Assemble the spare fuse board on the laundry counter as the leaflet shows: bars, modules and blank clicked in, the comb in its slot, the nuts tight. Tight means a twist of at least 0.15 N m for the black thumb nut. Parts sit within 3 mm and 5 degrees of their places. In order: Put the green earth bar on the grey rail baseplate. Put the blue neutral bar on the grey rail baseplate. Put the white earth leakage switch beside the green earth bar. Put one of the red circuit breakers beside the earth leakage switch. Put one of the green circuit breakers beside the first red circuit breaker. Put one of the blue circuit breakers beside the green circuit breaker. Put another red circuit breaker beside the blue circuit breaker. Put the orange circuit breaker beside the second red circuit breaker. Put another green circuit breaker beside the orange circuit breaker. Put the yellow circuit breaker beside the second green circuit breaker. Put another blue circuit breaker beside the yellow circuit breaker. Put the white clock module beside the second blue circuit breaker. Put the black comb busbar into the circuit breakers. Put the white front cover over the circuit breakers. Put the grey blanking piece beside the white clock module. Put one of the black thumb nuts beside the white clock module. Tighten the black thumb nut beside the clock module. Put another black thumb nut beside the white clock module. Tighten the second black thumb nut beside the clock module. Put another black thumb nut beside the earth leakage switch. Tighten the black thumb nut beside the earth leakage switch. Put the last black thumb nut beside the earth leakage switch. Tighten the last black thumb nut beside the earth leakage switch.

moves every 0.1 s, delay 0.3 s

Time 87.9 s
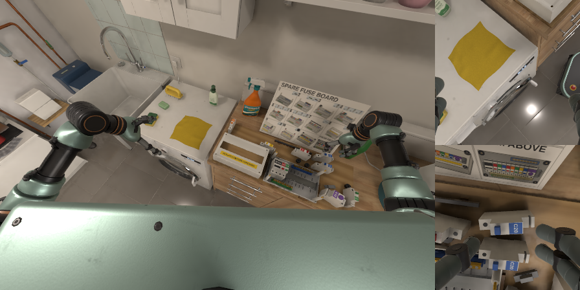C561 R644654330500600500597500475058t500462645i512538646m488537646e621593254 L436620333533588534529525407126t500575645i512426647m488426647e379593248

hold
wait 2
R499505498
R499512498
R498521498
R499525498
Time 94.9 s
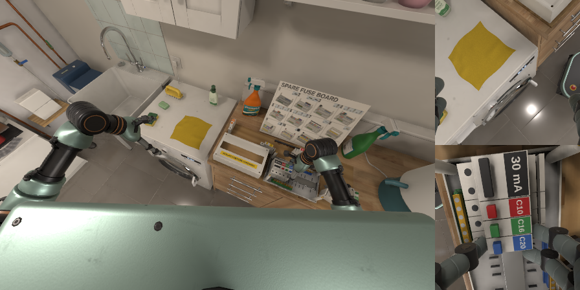C561 R590663310502600501548498588040t500471646i512532648m488524646e600613231 L436620333533588534529525407126t500575645i512426647m488426647e379594248

R502472501500497500500m500509501
R508479507500488500500i500499500
R514491514499477500500
R522498522499464500500
R527500528499455500500
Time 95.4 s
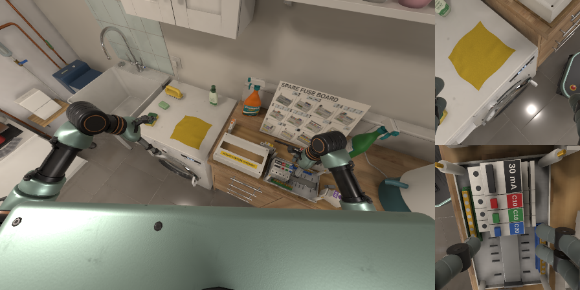C561 R591653311502600502545498589058t500463646i512538647m488538646e606610233 L436620333533588534529525407126t500575645i512426647m488426647e379594248

R530500530500451500500
R529499529500452500500
R528499529500453500500
R528499529500452500500
R526500526500456500500
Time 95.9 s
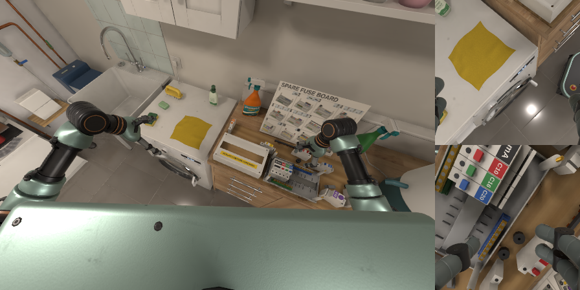C561 R603652324501600501475500597058t500462646i512537647m488537647e609607244 L436620333533588534529525407126t500575645i512426647m488426647e379594248

R518504519501468499500
R510506510501481499500
R504503503500491499500
hold
R500499499
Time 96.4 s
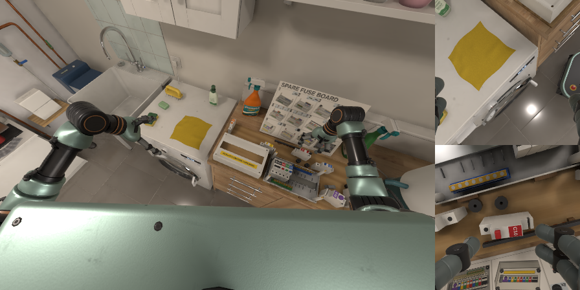C561 R616654337500600500417500556058t500462646i512537647m488537647e608605258 L436620333533588534529525407126t500575645i512426647m488426647e379593247

R500499499501500500500
hold
hold
R500506499
R501513499
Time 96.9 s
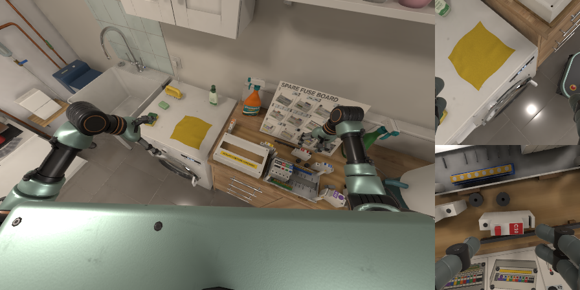C561 R616654337500600500416500554058t500462646i512537647m488537647e607605259 L436620333533588534529525407126t500575645i512426647m488426647e379593248

R500521499
R500525499500501500500
R500520499
R500512499
R500505499
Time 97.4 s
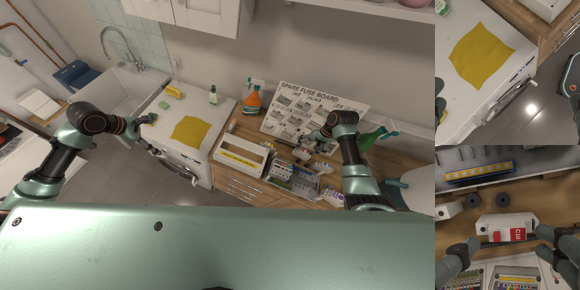C561 R616660338500600500416500554058t500462646i512537647m488537647e606606258 L436620333533588534529525407126t500575645i512426647m488426647e379593248

hold
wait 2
Rt500509500i500491500m500492500
Rt500504500i500497500m500497500
Rt500515497i500489498m500489498
Rt500505500i500494500m500495500
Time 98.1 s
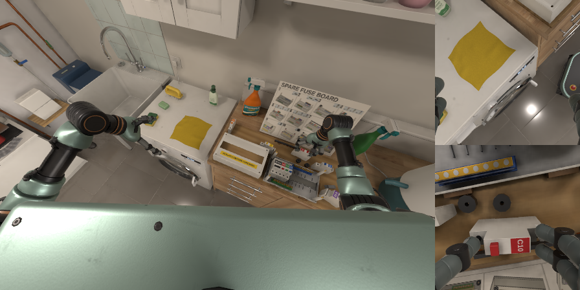C561 R617665338500600500416500555058t500462646i512537647m488537647e604608259 L436620333533588534529525407126t500575645i512426647m488426647e379593248

Rt500499500i500495500m500495500
Rt500505499i500496499m500497500
Rt500518495i500488497m500489497
Rt500528490i500481494m500482494
R500496499t500523492m500485496
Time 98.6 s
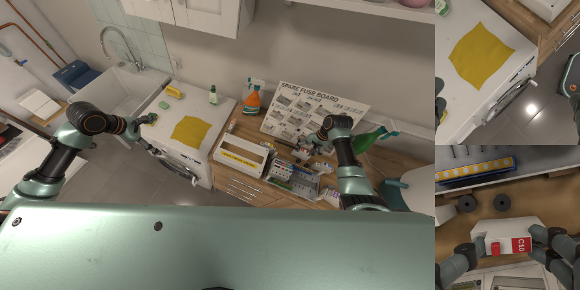C561 R617665338500600500416500555042t500470645i512530647m488528646e604608259 L436620333533588534529525407126t500575645i512426647m488426647e379593248

R499491499t500519493i500480495m500495499
R497482495500505500500t500513496i500482496m500505502
R492473489500515500500t500508498i500485497m500509503
R487468481500526500500t500505499i500487498m500510503
R482469475500534500500t500502500i500488498m500509503
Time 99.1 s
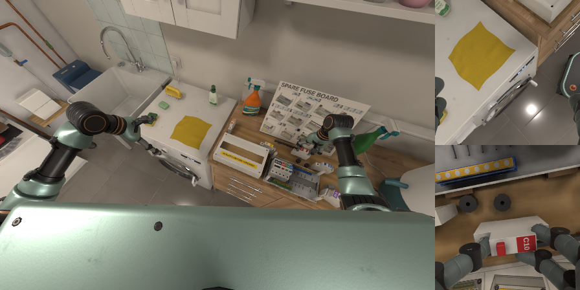C561 R616664337500600500416500555030t500477644i512533647m488515643e604607259 L436620333533588534529525407126t500575645i512426647m488426647e379593248

R480472471500539500500t500501500i500490499
R478474469500543501500
R478477469500543501500t500502499i500492498m500502500
R478480469500544501500
R478486469500544501500i500493499
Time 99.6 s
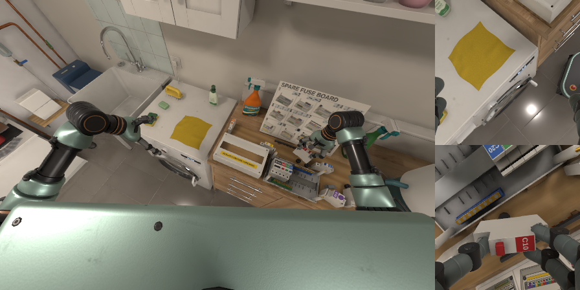C561 R609650328501600501450500587037t500475645i512532647m488525647e611604249 L436620333533588534529525407126t500575645i512426647m488426647e379593248

R477491469500544501500t500505499i500491498m500499500
R481495474500536501500t500508498i500489498m500497499
R487498483500525501500
R494499491500513500500i500489498
Ri500490498m500499500
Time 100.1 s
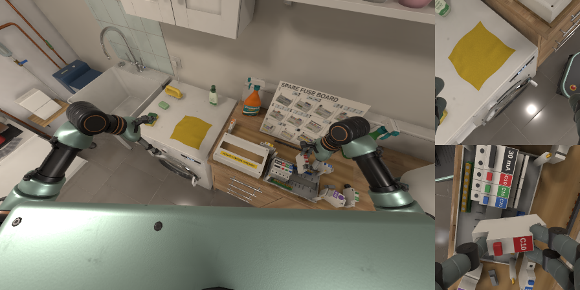C561 R598641312501600501526499597038t500473645i512531647m488525646e620597237 L436620333533588534529525407126t500575645i512426647m488426647e379593248

Rt500507498i500491498m500500501
R500499499499500501500
R500499499
Rt500506499i500492499
Rt500505499m500501500
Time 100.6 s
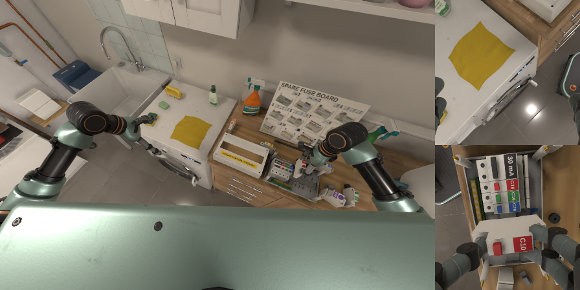C561 R594641308502600501547498588037t500473645i512530647m488524646e621596234 L436620333533588534529525407126t500575645i512426647m488426647e379594248

R500504499501500499500i500493499
R500511499501501498500t500504499m500502500
R500523498t500503499
R500533498501501499500i500493499
R500537498
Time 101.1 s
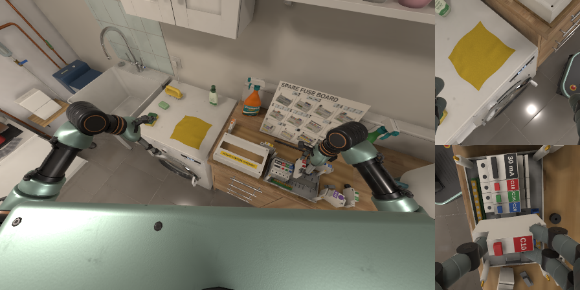C561 R594642308501600501547499588037t500474645i512531647m488525647e621596234 L436620333533588534529525407126t500575645i512426647m488426647e379594248

R500534499t500505499i500491498m500499500
R500525499t500506499
R500518499i500491498
R500514499i500492498
R500514499t500505499m500501500
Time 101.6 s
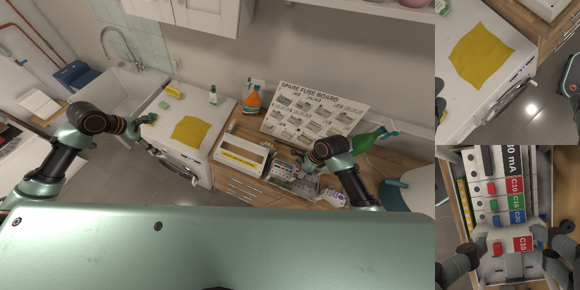C561 R594658308503600501549497587038t500473645i512531647m488526647e609607230 L436620333533588534529525407126t500575645i512426647m488426647e379594248

R500511499t500504499i500494499
R501512499m500499499
R501512500t500506499i500491499m500496499
Rt500510498i500488498m500493498
R502507500t500514496i500484497m500491497
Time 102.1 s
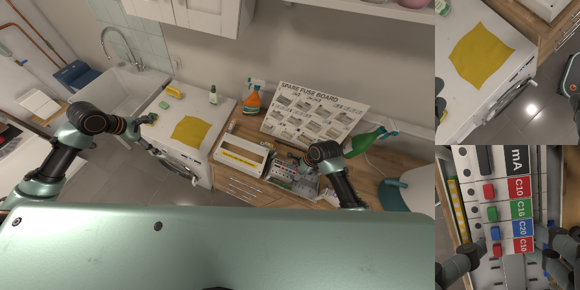C561 R595664309503600502548497587038t500474645i512531647m488526647e605610230 L436620334533588534529525408126t500575645i512426647m488426647e380594249

R502502500t500515496
R501498500500500499500
R501495500t500513497i500485497m500497499
R501494500t500511497i500487497m500500501
Rt500510498i500488498m500502501
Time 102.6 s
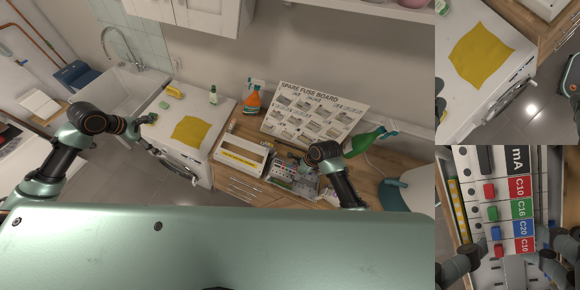C561 R595664308503600501549498587033t500475644i512531646m488520644e605610229 L436620333533588534529525408126t500575645i512426647m488426647e380594248

Rt500508498i500489498m500503501
Rt500507499i500491499m500504501
Rt500505499i500493499
R500497500t500502499i500497499m500501500
R500499499t500500499i500501500m500499500
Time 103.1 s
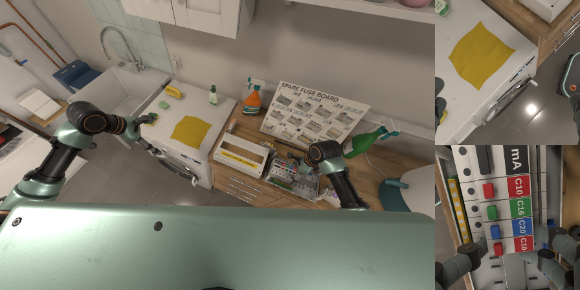C561 R594664308503600501549497587034t500474645i512531647m488520645e605610228 L436620333533588534529525407126t500575645i512426647m488426647e379593248

Rt500499500i500503500m500500499
R500498499t500498500i500504500m500502500
R500491499t500497500i500505500m500504500
R500483499t500491500i500508500m500515501
R500478499i500504500m500516501
R500477499t500494500i500500499m500511501
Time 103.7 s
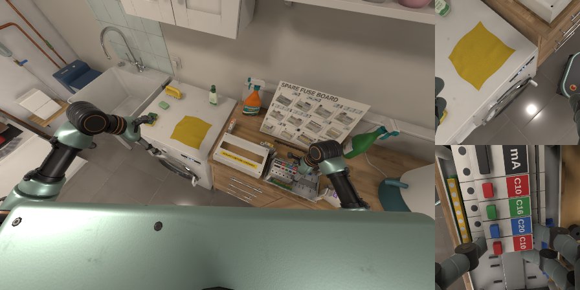C561 R594663308504600502548497587039t500471646i512533647m488522645e605609229 L436620333533588534529525407126t500575645i512426647m488426647e379594248

R497484505m500504500
R492494514
R482499530500499501500
R474499544
R467499555499498500500
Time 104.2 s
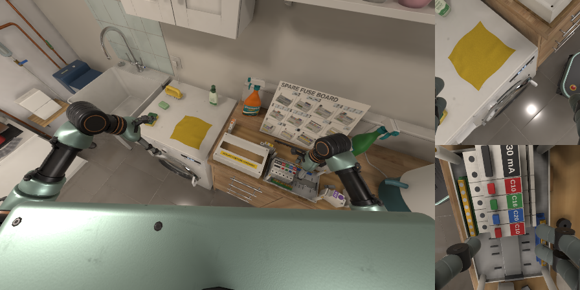C561 R593654310504600502548497587057t500463646i512537647m488537646e607609233 L436620333533588534529525408126t500575645i512426647m488426647e379594248

R463499559499498500500
R461498562500498500500
R463498561501498500500
R463498562501498501500
R464499561
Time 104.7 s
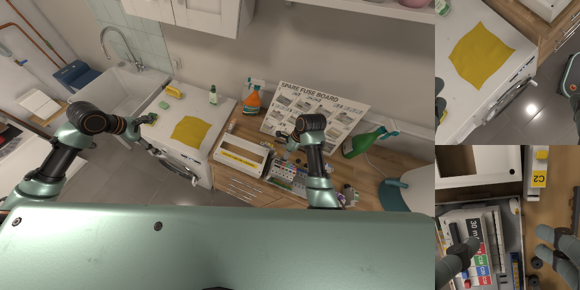C561 R581654332502600501546499589057t500462646i512537646m488537646e580619256 L436620333533588534529525408126t500575645i512426647m488426647e379594248

R466499559501499500500
R470499553501499500500
R478499538501499501500
R487499524
R495500510
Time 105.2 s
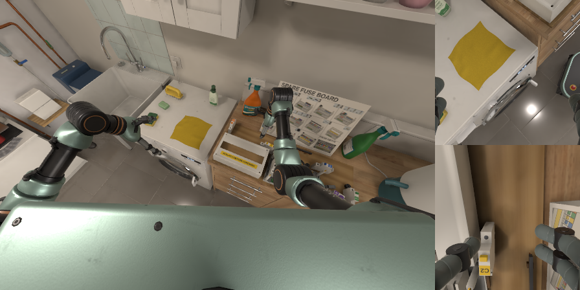C561 R561653364501600500544500590058t500462646i512537646m488537646e559608286 L436620333533588534529525408126t500575645i512426647m488426647e379593247

R500499502501500500500
hold
hold
hold
hold
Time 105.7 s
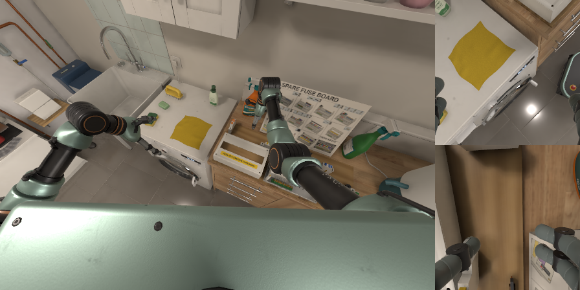C561 R554653376500600500543500590058t500462646i512537646m488537646e556598296 L436620333533588534529525407126t500575645i512426647m488426647e379593247

R502500499
R503500499
hold
hold
hold
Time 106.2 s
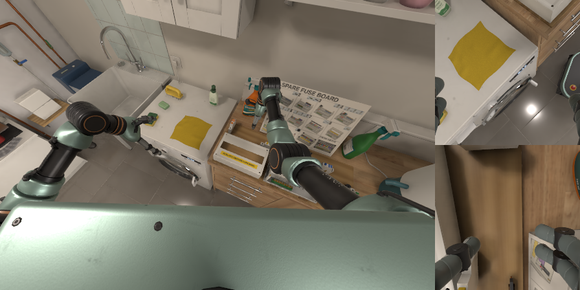C561 R554653376500600500543500590058t500462646i512537646m488537646e556598296 L436620333533588534529525407126t500575645i512426647m488426647e379593247

B500501500
B502508500
B506521500
R499499499 B511537501
B514548501
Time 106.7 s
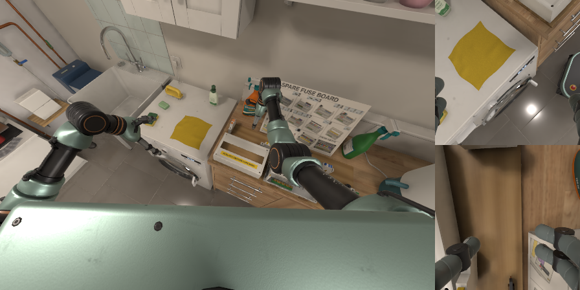C561 R554654377500600501543500590058t500462646i512537646m488537646e555598297 L436620333533588534529525407126t500575645i512426647m488426647e378593247

B515552501
B514549501
B511539501
B506523500
hold
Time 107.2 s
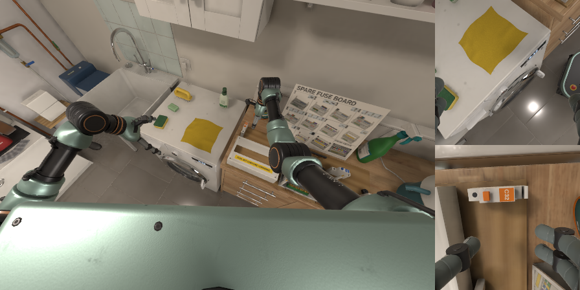C561 R555654377500600500543500591058t500462646i512537646m488537646e560597295 L436621333533588534529524407126t500575645i512426647m488426647e383593246

hold
hold
hold
hold
hold
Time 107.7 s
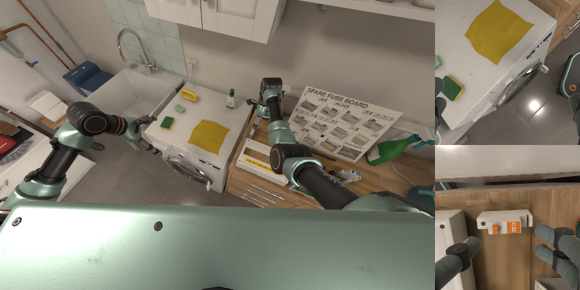C561 R556654376500600500543500590058t500462646i512537646m488537646e556598296 L437620333533588534529525408126t500575645i512426647m488426647e379594248

hold
hold
hold
hold
R500505498
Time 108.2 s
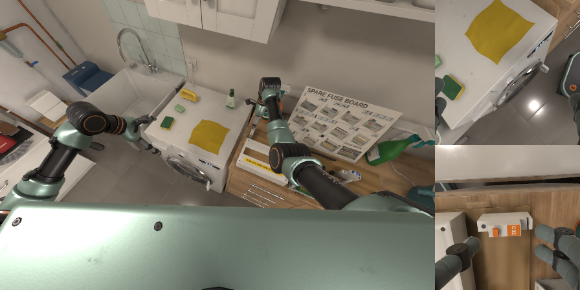C561 R555653376501600500543499590058t500462646i512537646m488537646e557597296 L437621333534588534529524407126t500575645i512426647m488426647e380593247

R498512498
R498521497500501500500
R500524497500501500500
R502520497
R502512498
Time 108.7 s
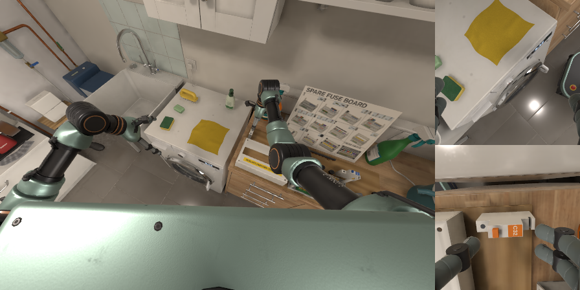C561 R554657376500600500543500590058t500462646i512537646m488537646e556598296 L436620333533588534529525407126t500575645i512426647m488426647e379593247

R501505499
hold
hold
hold
hold
